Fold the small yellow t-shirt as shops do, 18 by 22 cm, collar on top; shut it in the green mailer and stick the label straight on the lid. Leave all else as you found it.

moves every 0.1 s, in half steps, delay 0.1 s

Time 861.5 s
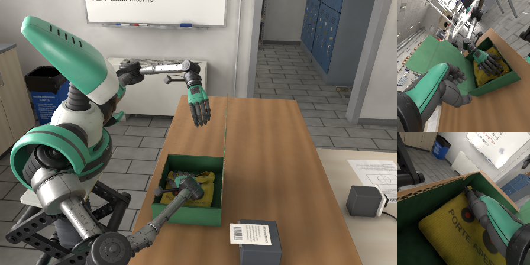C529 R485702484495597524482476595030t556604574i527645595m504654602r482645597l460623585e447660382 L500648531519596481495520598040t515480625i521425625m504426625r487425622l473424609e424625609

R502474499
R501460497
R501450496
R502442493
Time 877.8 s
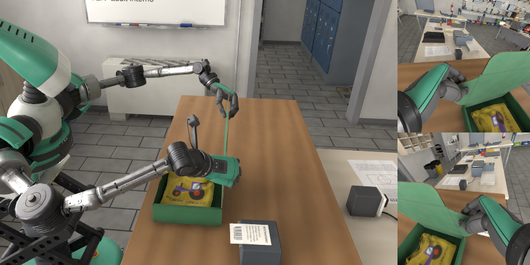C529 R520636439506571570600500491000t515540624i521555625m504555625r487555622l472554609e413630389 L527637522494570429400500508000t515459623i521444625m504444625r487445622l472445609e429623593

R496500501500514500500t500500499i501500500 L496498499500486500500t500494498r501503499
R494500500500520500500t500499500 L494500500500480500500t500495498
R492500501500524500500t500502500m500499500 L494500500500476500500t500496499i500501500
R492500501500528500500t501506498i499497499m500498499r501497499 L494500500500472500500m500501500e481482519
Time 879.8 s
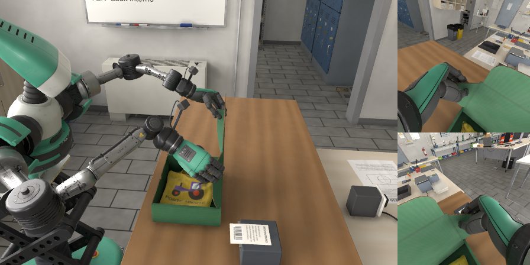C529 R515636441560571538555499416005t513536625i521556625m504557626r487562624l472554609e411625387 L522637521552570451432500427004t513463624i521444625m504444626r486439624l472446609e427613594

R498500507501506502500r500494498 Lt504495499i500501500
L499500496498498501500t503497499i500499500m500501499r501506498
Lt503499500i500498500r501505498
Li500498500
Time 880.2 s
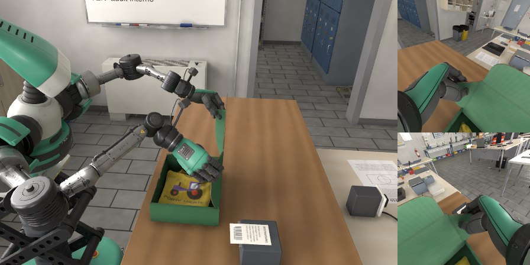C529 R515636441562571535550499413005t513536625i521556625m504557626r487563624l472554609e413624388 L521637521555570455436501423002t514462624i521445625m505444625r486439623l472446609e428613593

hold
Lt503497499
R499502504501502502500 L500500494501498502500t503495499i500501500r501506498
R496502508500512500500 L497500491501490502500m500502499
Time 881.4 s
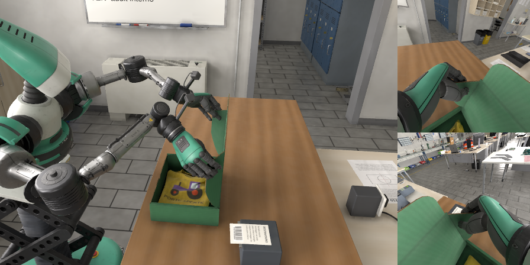C529 R513636443570570511517499401005t514537625i521556625m504557626r486563624l472554609e421623399 L519637519567570476466500406001t515460623i520445624m504443625r487439623l472446609e435611580

R499502515501528502500 L497502486499474503500t502496499
R500502511501518502500 L498502488499482503500
R501502508r501495498 Lm500503499r500504499
Lt501497499
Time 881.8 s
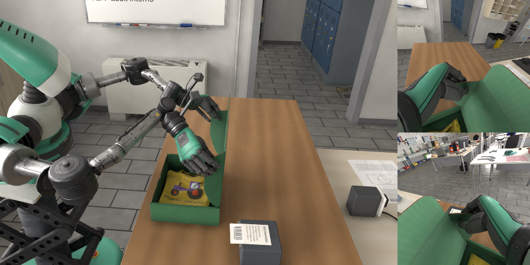C529 R513636445571570500502499400005t515537625i521556625m504557626r487562623l472554609e426622407 L519637517570570487481500402001t515460624i521445624m504443625r487439623l472447609e439610572

Lt501498499
R499502504r500497499 Lt500499500i501500500m500502499r501503499
R498500507t500501500m500499500r500499500 L499502496t500499500i501500500m500501500r500501500l500499500
R497500510t500499500m500501500r500501500l500501500 L495502493501502502500t500501500i500499500m500499500r500499500
R496500512503498501500t500498500i500502500m500501500r500501500l500502500 L495500491i499498500m500499500r500499500l500498500e496490501
R496500512503496501500t500499500i500501500m500499499r500498499l500501500 L494500489498504501500t501500500i499500500m500501500r500501500l500501500e498494501
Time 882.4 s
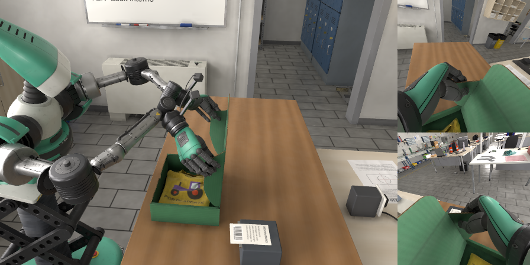C529 R513636445571571500501499400005t515537625i521556625m504559626r487564624l472554609e426622407 L519636517570570487481500402002t515460624i521444625m504442626r487438623l472446609e439610572

R496500512501496502500t500499500i500501500m500499499r500498499 L494500489498504501500t500501500m500501499r500501499l500499500e500500500
R495500515501496502500t500497500i500502500m500500499r501499499l500502500 L492502490499504503500t500503500i500499500m500499499r500499499l500497500
R495502517501494502500t500493500i500508500m500505499r501504499l500510500 L492502488499506503500t500508500i500494499m500495498r501495499l500491500
R495500517501492502500t500498500i500503500m501499498r501497498l500506500 L492500484499508503500t500504500i500497499m500499498r501500499l500495500
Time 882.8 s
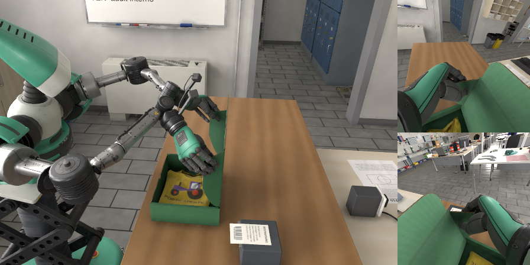C529 R512636447571571501503499400010t515535625i521559626m503562627r486567624l472555609e426622407 L518636516570570486480500402007t515462624i521441625m504439626r486436623l472445609e438610572

R495500517501492502500t500494500i500507499m501503498r501501498l500509500 L492500484501508502500t500508500i500493499m500496498r501497498l500491500
R495500517501492502500t500498500i500503499m501499498r501496497 L492500482501508502500t500505501i500495500r501501498l500491500
R496502518501492502500t500493500i500508499m501503498r501501497l500508500 L492500482498510501500t500509501i500492500m501496499r501497498l501485500
R496500518501490502500t500497500i500504500m501499498r501496497 L492500482498510501500r501501498
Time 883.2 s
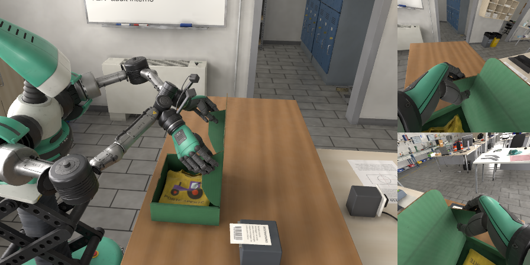C529 R511636449571571505507499400024t514529625i521567625m504570626r487573623l472563609e426622407 L516636514569570483475500403024t515470624i521431625m504430625r487428622l472437609e438610572

R494500519503490501500t501493499i500507499m500502497r501499498l501509500 L492500484501510502500t500506500i500495499m501499499r501501498l502486500
R495500517503492501500t501496500i500504500m500499498r501496498l501511500 L492500484501508502500t500504500m500500499
R497500516500492500500t500494500i500505499m500501498r500498498l501513499 L495500485499508503500t500505500i500497499m500499499r500498499l500497500
R498500518500490500500t500495500i500502500r500497498l502514499 L495500485499508503500t500505500m500499499r500497499
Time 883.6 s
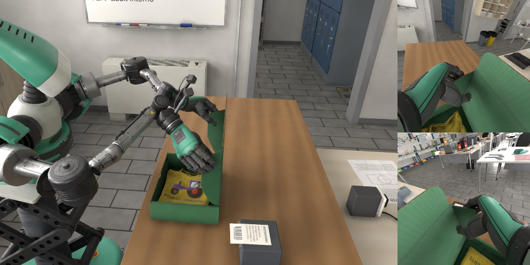C529 R511636452570571508512500401037t515523624i521575625m504576625r488579621l472569609e425622406 L515636511568570479470500405039t515477625i521422625m505424625r488426621l473422609e438610573

R497500516501490502500i500500501r500494499l502515498 L495500487498508501500r500497500
R496498514501492502500t500497500m500496499r500493499l502515498e499494498 L495500487500508500500t500503500i501503501r500498501l500499500
R498498513501492502500r500490499e499492498 L495500487501508502500i501506501l500499500e498494501
R498500513500492500500t500498500i500499500m499494499r500491499l502514498 L497500486501508502500t501502500r499499501l500498500
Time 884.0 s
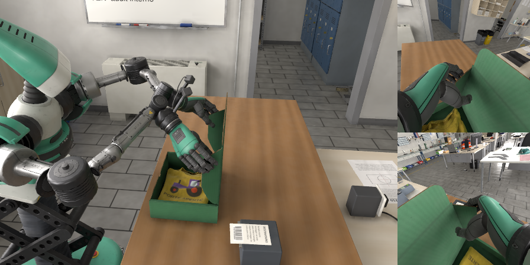C529 R510636454570571512517499401046t515519624i521578626m505581624r488585621l472577608e425622406 L514637509567570476466500406049t514481625i521415625m504421625r488423620l472422609e438610573

R498500513501492502500 L498500488499508503500i500511500m499502500
R500500513501492502500m499492500r499489499 L499500490499508503500i500513500
Rt500499500i499498500l503511498 L497500491t500501500i500516500m500501501
Rm500490500r500487499 L497502492500504500500i500517499m500500501
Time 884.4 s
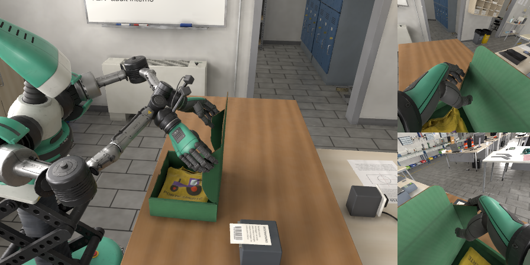C529 R510636455569571514520500402049t515517624i521579626m504582625r488587621l472580609e425622405 L514636508566570473463500407050t515483625i521413625m504423624r487422621l472420609e438609574

Rm501491499r500486499l503510499 Li500514499
Ri500499499r500485499 Li500510499
R499500503r500484499 Li500506499
Ri501500500m500498500r500484499l503510498 Li500497500
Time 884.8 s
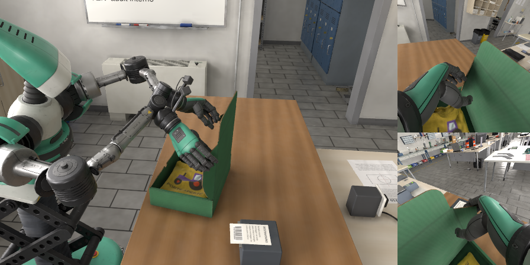C529 R510636456569571515522500402044t515516624i520577626m504574625r487584621l472580610e425622405 L514637507566570472462500408042t515484625i521430625m504423625r487422621l472420609e438609574

Rm500501500r500484499 L500498500i500492501
Rm500504501r500484498 Li500492501
Rm500505501l503510497
Rl504512497
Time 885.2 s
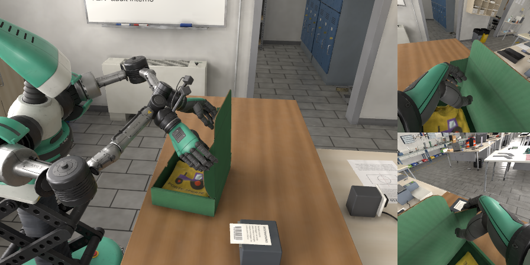C529 R510636457569571516522500402044t515516624i521577625m504573625r488580622l471579610e425622405 L514637507566570472461500408045t515484625i521425625m504423625r487422621l472420609e438609574

hold
Rm500501500l503507498
Rr500494499l501495500
Rr500497499l500494501
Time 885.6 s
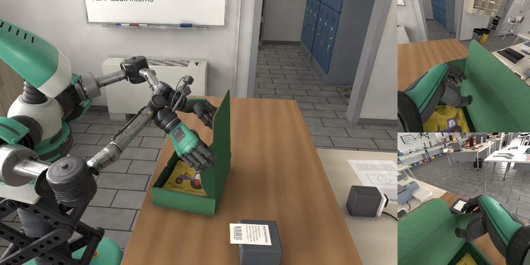C529 R510636456569571515522500402045t515516624i521577625m504577625r488567620l474590607e425622405 L514637507565570472461500408046t515484625i521423625m504423625r487422621l472420609e438609574

Rr500499500
Rr500503500l500497501
Rr500505501l500496501
Rr500508502
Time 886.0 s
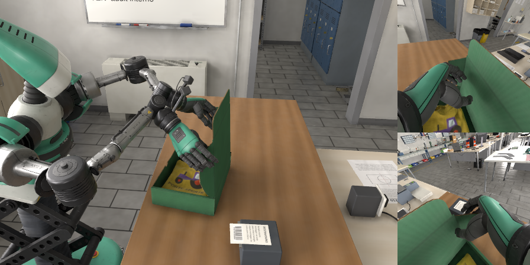C529 R510636456569571515522500403046t515516624i521577625m504577625r488565620l474584608e425622405 L514637507565570472461500408046t515484625i521423625m504423625r487422621l472420609e438609574

Rr500508502l499497500
Rr500509501
Rr500505500
hold
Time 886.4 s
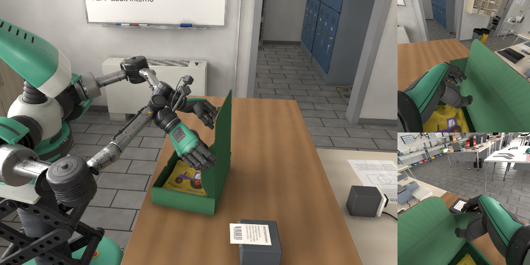C529 R510636457569571515522500403046t515516624i521577625m504577625r488575621l473580609e425622405 L514637507565570472461500408046t515484625i521423625m504423625r487422621l472420609e438609574

hold
R492492496 L492492503
R485486493 L484482503
R473474488 L477470506
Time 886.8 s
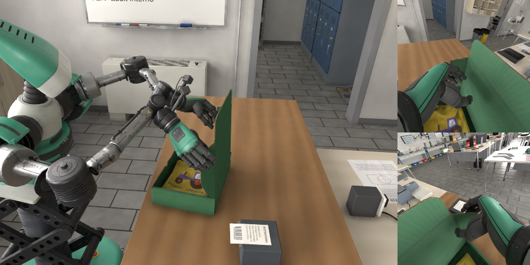C529 R509635456569571515522500403046t515516624i521577625m504577625r488577621l473579609e425622405 L513636507565570472461500408046t515484625i521423625m504423625r487422621l472420609e438609574

R463468485 L469460509
R461460486 L463460515500502500500
R464458489498498501500 L461468522499504498500e481484532
R472456497497490503500 L466484531495510493500
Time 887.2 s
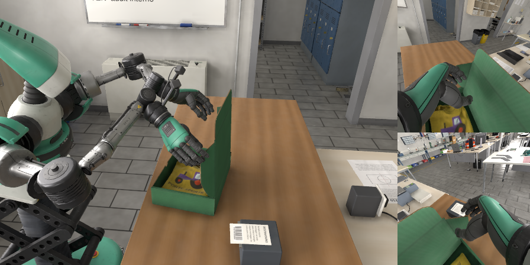C529 R502628453569571516522500403046t515516624i521577625m504577625r488577621l473579609e423620401 L507628510565570472460500408046t515484625i521423625m504423625r487422621l472420609e436607577

R480458505496482508500 L469496538492518488500
R487460511495478510500 L470506548491524486500
R489462517494476508500t500501500m500499500 L473506556490526484500
R491462522494476508500 L476508559490526482500
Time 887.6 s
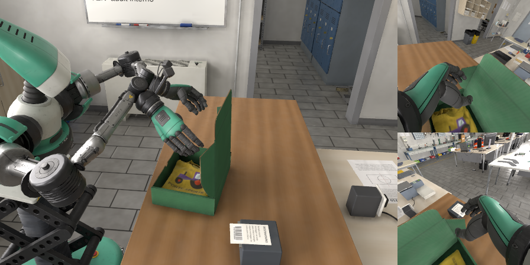C529 R498620455563575522535498406046t515516624i521577625m504577625r488577621l473579609e420616399 L500627518566563459449499414046t515484625i521423625m504423625r487422621l472420609e428609592

R494464525494476508500r500499500l500499500e497474503 L479510560488526483500
R497466527493476511500e501476510 L486510558488526483500
R499466528493476509500i500499500e502476512 L492512556490524482500
R507466532494474506500e505482515 L505516551488524483500
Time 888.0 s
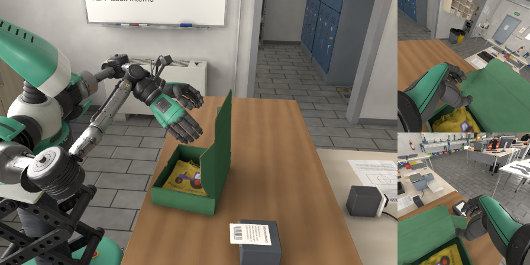C529 R497613460553580528551497414044t515517624i521577625m504576625r488577621l472579609e420612400 L497629529564550442434499425046t515484625i521423625m504423625r487422621l472420609e411618610

R514466535493470505500t500501500 L518520547484522484500
R523464543493468505500 L537528544482520485500
R532462550492470503500m500499500 L549534542482520485500
R539466556492470503500 L556538538480520486500
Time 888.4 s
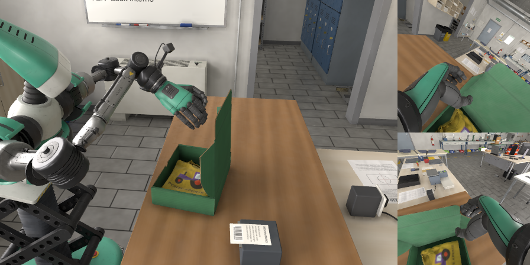C529 R500606468543583534568495427043t515518624i521576625m504576625r488577621l472579609e422608404 L501633538559536428423499436046t515484625i521423625m504423625r487422621l472420609e397624618

R544470559492470503500 L560536532480520486500
R544480559492470503500 L554530521482518485500
R543488557494472500500t500501500i500499500r500499500l500499500 L544524512485516488500
R541494556494474500500 L534516499491510493500
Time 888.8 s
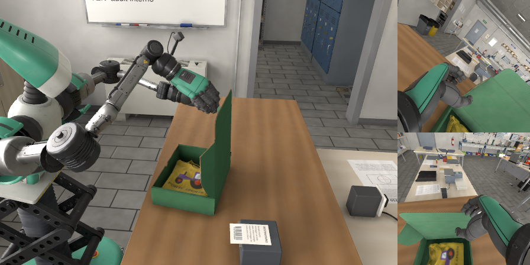C529 R508601481533586538582493443043t515518624i521576625m504575625r488577621l472579609e426604415 L512640543551520416415500448046t515484625i521423625m504423625r487422621l472420609e397627618

R541498556494478500500m500499500e510488554 L528510490
R541500556495480498500 L523506481
R541502556495482498500 L519504476
R537506551496482499500 L515504471e523516488
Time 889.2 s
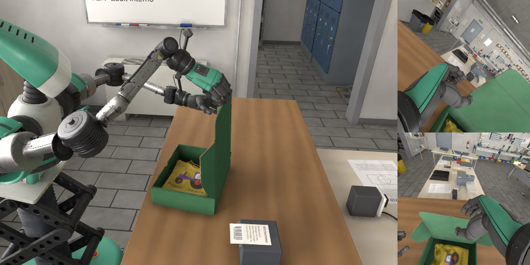C529 R516601492527588539590491458041t515519624i521575625m504575625r488576621l472578609e428602427 L518642541549517414413500451046t515484625i521423625m504423625r487422621l472420609e402630616

R533508546496486499500t500501500i500499500r500499500l500499500 L511502471e523524486
R527508535497490499500 L506502475
R519506525497492499500 L503498478
R511502513
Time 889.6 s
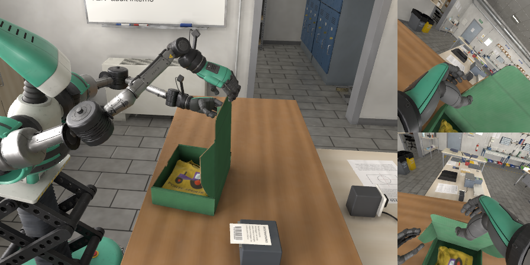C529 R523602501523589538594490467040t515519624i521574625m504574625r488575621l472577609e429601440 L520642535549517414413500450046t515484625i521423625m504423625r487422621l472420609e406633613

R504498505499498498500
hold
hold
R500504500t500501500i500499500m500499500r500499500l500499500e499494496
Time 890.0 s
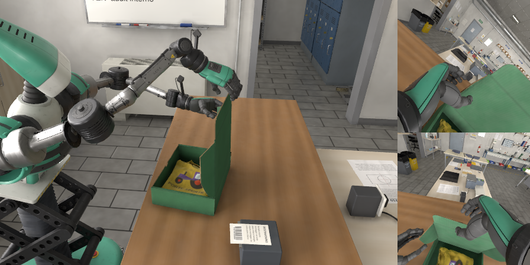C529 R524602502523589538594489469040t515519624i521574625m504574625r488575621l472577609e429601443 L520642534549517414413500450046t515484625i521423625m504423625r487422621l472420609e407633613

R501510504t500503500i500497500m500497500r500498500l500497500e499496496
R501516508t500504500m500499500r500497500e502500499
R501522510t500502500m500498500r500499500l500497500e504508499
R504528511t500502500i500499500r500496500l500497500e501506497 L499500498
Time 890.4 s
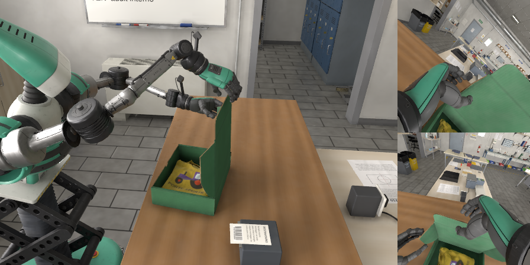C529 R524605503523589538594489469035t515522624i521572625m504573625r488573621l472574609e429601443 L520642534549517414413500450046t515484625i521423625m504423625r487422621l472420609e407633613

R505530513t500507498i500496499m500497499r500494500l500494500e499502498
R505530515t500504500i500495500m500496500r500496500e501504502
R505532513t500504500m500495500r500496500l500495500e499508504
R505528513i500497501r500496500l500496500e501504504
